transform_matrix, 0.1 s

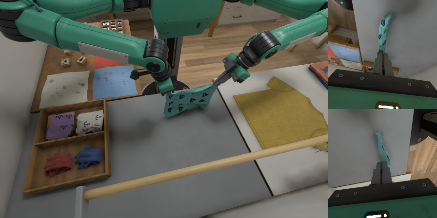R 455 -159 220, -7 26 -96, -100 0 7, 2. L 452 61 220, -6 -50 -86, 100 0 -7, 2. Base. Camera 826 -283 719, -50 15 -85, 24 97 3
right matrix: -0.018 -0.997 -0.070 0.455 -0.966 -0.001 0.257 -0.159 -0.256 0.072 -0.964 0.220; gripper: 0.002
left matrix: -0.039 0.997 -0.063 0.452 0.865 0.003 -0.502 0.061 -0.501 -0.074 -0.863 0.220; gripper: 0.002
base: 0.000 0.000 0.000

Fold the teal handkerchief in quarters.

right matrix: -0.022 -0.996 -0.087 0.471 -0.968 0.000 0.251 -0.160 -0.250 0.089 -0.964 0.201; gripper: 0.004
left matrix: -0.054 0.995 -0.087 0.470 0.864 0.002 -0.503 0.061 -0.500 -0.102 -0.860 0.201
